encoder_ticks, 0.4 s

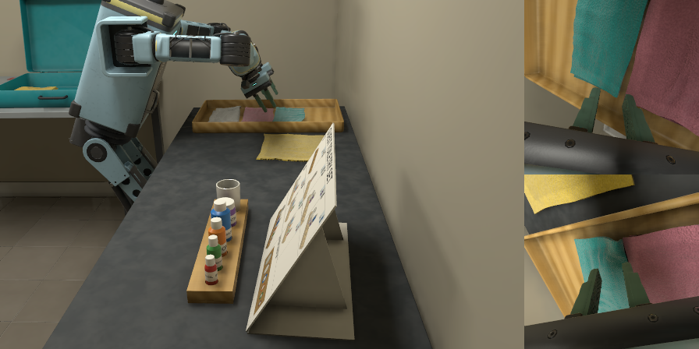R joints 113 13 -106 105 -125 81 15, 501 -11 87, 48 -5 -87, -87 9 -49, 29. L joints 97 46 -88 118 47 -75 -19, 519 177 87, 49 -6 -87, -87 9 -49, 31. Torso joints 432. Base. Camera 424 -1897 624, 2 92 -40, 100 -3 -2
3331,2195,843,3244,631,2967,2222,29,3148,2575,1050,3395,2585,1194,1830,31,432,0,0,2048

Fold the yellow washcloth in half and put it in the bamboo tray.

3361,2208,926,3141,841,2975,2050,37,3224,2521,1096,3269,2822,1108,1709,38,432,0,0,2048
